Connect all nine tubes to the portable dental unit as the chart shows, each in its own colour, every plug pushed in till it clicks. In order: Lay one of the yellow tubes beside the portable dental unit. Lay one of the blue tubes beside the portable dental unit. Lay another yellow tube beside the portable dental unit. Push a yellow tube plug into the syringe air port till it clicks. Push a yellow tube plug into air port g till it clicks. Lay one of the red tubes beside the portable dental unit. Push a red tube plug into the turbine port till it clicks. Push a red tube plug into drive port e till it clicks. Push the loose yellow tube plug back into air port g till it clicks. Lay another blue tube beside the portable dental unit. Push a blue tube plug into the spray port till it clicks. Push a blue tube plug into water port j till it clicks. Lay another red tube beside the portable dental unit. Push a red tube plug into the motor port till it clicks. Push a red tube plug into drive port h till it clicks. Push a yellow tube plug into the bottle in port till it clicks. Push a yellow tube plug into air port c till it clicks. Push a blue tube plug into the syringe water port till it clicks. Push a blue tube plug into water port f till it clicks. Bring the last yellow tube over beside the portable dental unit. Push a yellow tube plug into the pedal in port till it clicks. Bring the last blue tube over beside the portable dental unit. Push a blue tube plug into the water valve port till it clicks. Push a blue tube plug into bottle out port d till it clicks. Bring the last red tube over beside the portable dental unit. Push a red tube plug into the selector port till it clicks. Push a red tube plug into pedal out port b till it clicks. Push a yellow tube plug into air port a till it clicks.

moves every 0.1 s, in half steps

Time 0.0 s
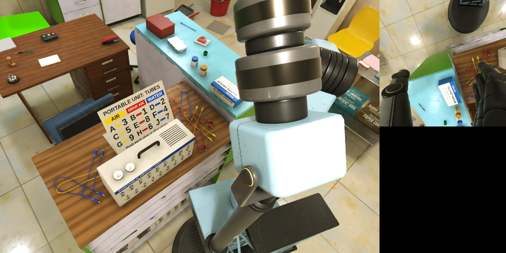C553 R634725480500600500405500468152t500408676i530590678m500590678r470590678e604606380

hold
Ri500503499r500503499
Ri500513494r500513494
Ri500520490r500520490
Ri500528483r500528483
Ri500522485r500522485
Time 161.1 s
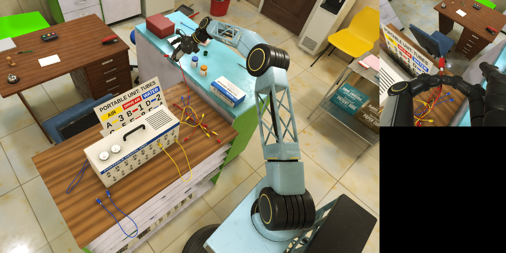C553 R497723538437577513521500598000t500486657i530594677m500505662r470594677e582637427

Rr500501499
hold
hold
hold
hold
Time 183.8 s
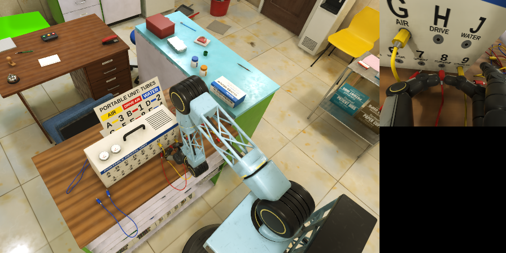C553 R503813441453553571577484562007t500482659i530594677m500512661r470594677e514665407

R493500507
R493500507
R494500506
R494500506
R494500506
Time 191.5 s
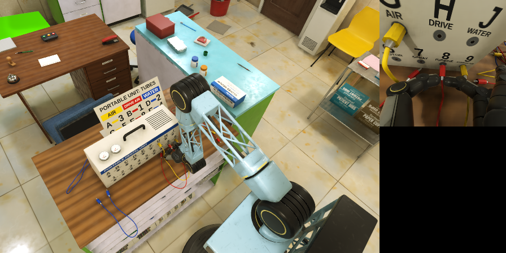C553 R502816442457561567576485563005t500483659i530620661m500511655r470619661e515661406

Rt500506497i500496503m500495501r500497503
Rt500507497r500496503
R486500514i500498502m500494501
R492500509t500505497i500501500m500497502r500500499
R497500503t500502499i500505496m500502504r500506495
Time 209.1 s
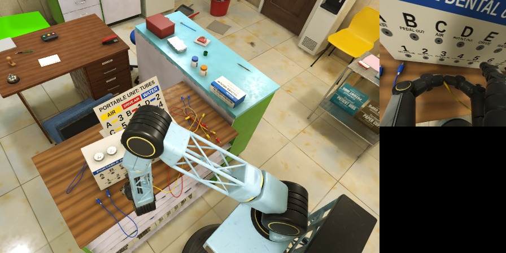C553 R453803381469569566583485554000t500491658i530594677m500510662r470594676e483642346

R507540479508498500500
R514536474507498501500
R521532470508498500500m500483490
R523528467508498500500m500484490
R522528468508500500500
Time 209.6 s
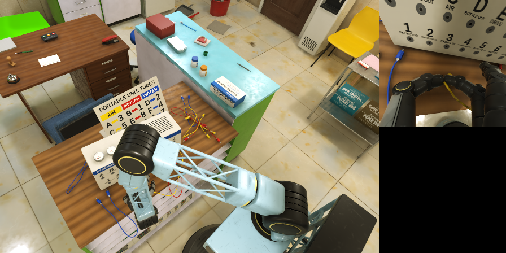C553 R457813373469564570582481555000t500491658i530594677m500510662r470594676e476655339

R518530473508500500500e481546465
R514532480507498501500e482544466
R510526484506498500500
R507516493
R503508497
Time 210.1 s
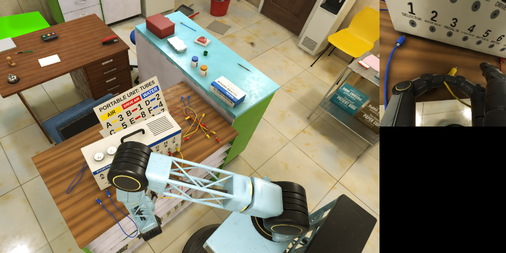C553 R460820368468560573581477554000t500491658i530594677m500510662r470594676e473665332

hold
hold
hold
hold
hold
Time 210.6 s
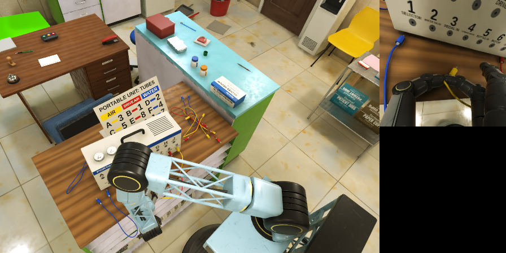C553 R460820368468560573581477554000t500491658i530594677m500510662r470594676e473665332

hold
hold
hold
R487500510
R476500519i500501499m500484491r500501500
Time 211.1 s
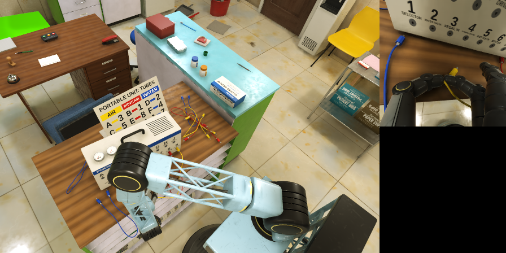C553 R459820369468560573581477554000t500491658i530594677m500510662r470594676e473665332

R482500516t500502497i500509496m500490493r500508496
Rt500493499i500517491m500502496r500517491
Rt500486500i500526484m500510498r500522486
Rt500486500i500522485m500512498r500520486
Rt500488501m500510500r500515489
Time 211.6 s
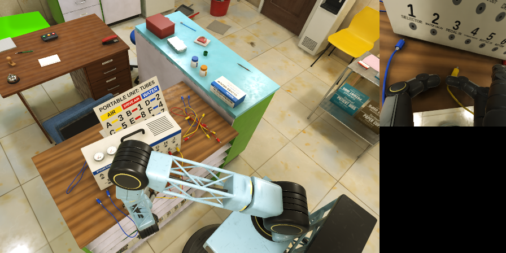C553 R457820371468560573581477554014t500481658i530619662m500518660r470616664e473665334

Rt500495500i500506495m500504500
hold
R501496499r500501499
R501476496t500501500
R506456494
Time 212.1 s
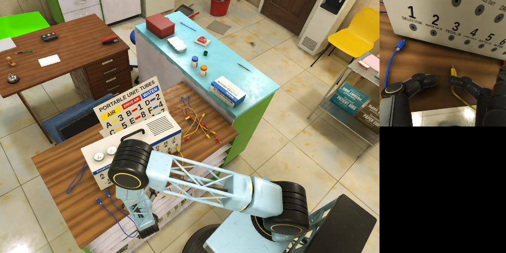C553 R457818370468560573581477554023t500476657i530625657m500522660r470624657e473663333

R517444500497504500500
R529442514493508499500
R549452536483512497500
R568466557477518498500
R578472569474522495500
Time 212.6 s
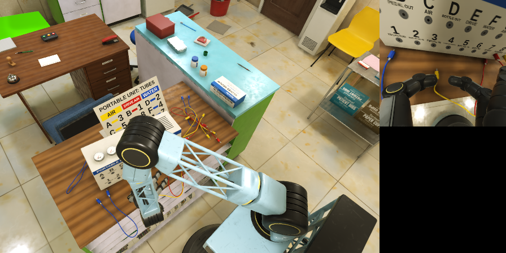C553 R468805377475568569586482549022t500476657i530625657m500522660r470625657e481644345

R581476572473524493500
R582476573473526493500
R583482572474528492500t500501500m500498500
R578506566476528491500i500499500m500497499r500499501e552468564
R570530557477526489500i500500499m500499500r500499500
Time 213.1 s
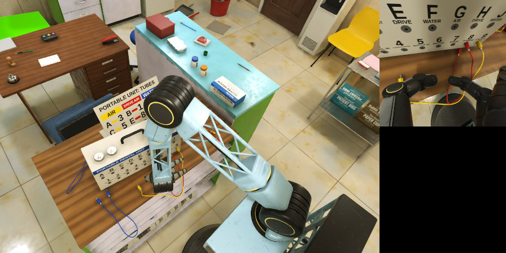C553 R490802396495584554594486530020t500477657i530624657m500521660r470625657e498629367

R552538541483522492500i500501499r500500499
R534532528489516495500i500501499r500501499
R520520514493508496500
R507508504
hold
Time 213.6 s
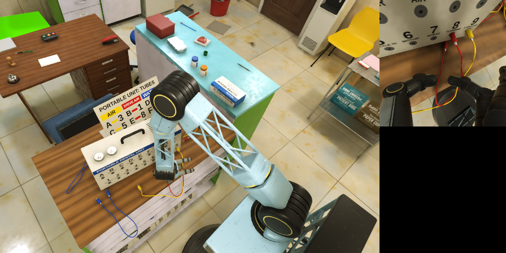C553 R499809402505589546597485520020t500477658i530624657m500520660r470625656e501633375

hold
hold
R499514513
R499528527
R499540538
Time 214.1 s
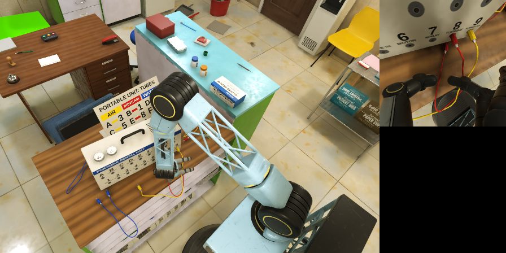C553 R499813406505589546597484520020t500477658i530624657m500520660r470625656e501636377

R499542541
R501540534
R500534523
R500530511
R500526503500500500500
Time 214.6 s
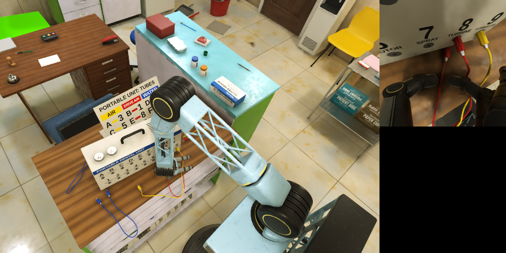C553 R498823413505589546597484520019t500478656i530624657m500520660r470625656e500646384

R500516500
Rt500499502m500499500
R504510499t500502503m500495500
R504510499
Rm500495500
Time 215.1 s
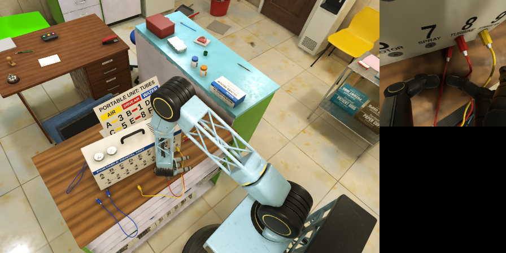C553 R498823413504589545597485520012t500481655i530624657m500516660r470625656e500647385

Rt500501503m500495500
Rt500501503m500495501
Rm500495500
Rt500502503m500495500
Rm500495500
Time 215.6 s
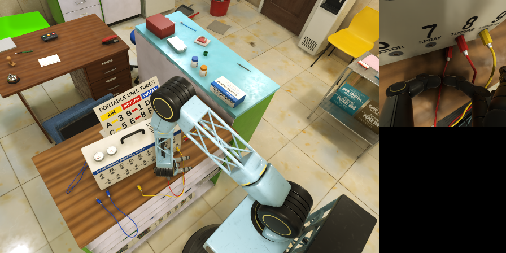C553 R498823412504589545597485520002t500484655i530624657m500509660r470625656e500647385

Rt500502502m500495500
Rt500502503m500495500
Rt500502502m500494499
Rt500499502m500499499
Rt500503499i500498502m500490494r500497503
Rt500509496i500496504m500482488r500493506
Rt500513494i500493506m500475483r500493506
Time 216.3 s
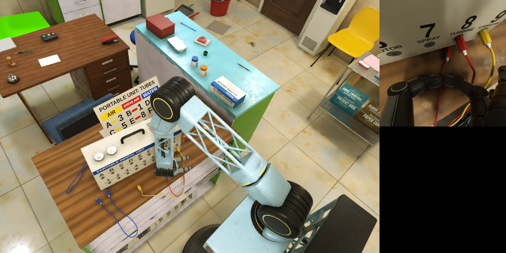C553 R498823413505589545597485520000t500487655i530622659m500507660r470621660e500647384

Ri500492506m500476483r500492506
Ri500492506r500492506
Ri500492506r500492506
Ri500492505r500492505
Ri500492505r500492505
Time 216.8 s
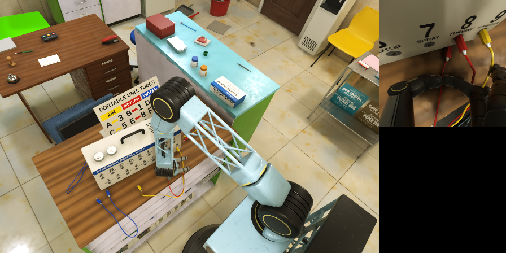C553 R498823413505589545597485520000t500487655i530610668m500506660r470610668e500647384

Ri500492505r500492505
Ri500492505m500476483r500492505
Ri500492505r500492505
Ri500491504r500492505
Ri500493503r500492505
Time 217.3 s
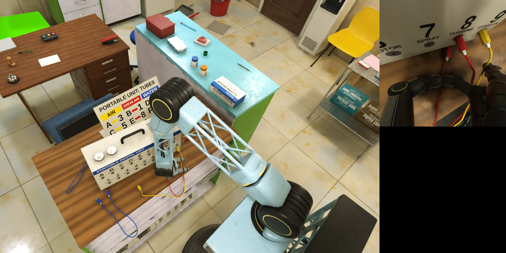C553 R498823413506589546597484520000t500487655i530598675m500506660r470608669e499647384

Ri500495502r500492505
hold
R503504497
R503500491r500493504
R503498486t500513493m500476482
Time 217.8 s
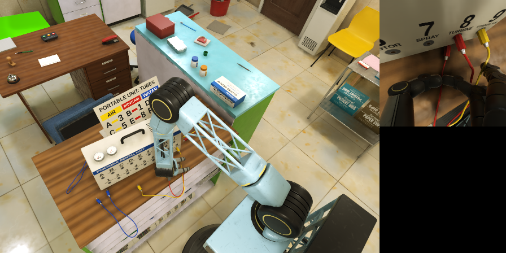C553 R499823412506589546597483520000t500487656i530595676m500506661r470606671e499647383

R501496482m500475482
R501498479t500514492m500475481r500494503
R501498476m500474481
R501498473m500474480r500495503
R501498476t500514491r500494503
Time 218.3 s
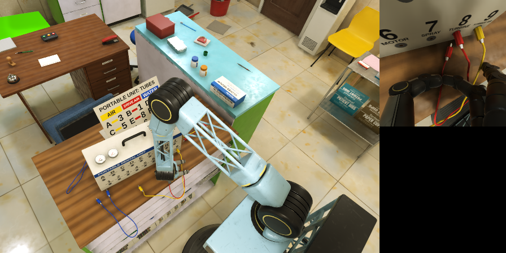C553 R499822407505589546597484520000t500487657i530595676m500506662r470600674e499646382

R501498484t500512493i500499501m500476483r500495502
R503498486t500509495i500496502m500481487r500496502
R503498486t500507497m500485491r500496502
R503498486i500498500r500496501
R501498490i500501500m500485490r500499500
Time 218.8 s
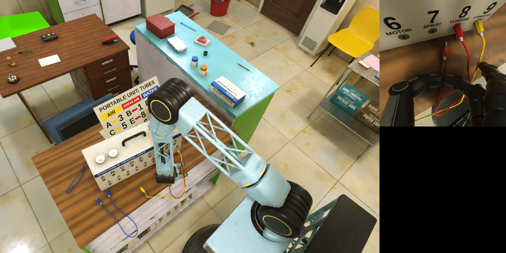C553 R500822403505589546597484520000t500487658i530592677m500506663r470593677e498646381

R501500496i500502499
R501500499
hold
R500500500i500501500
hold
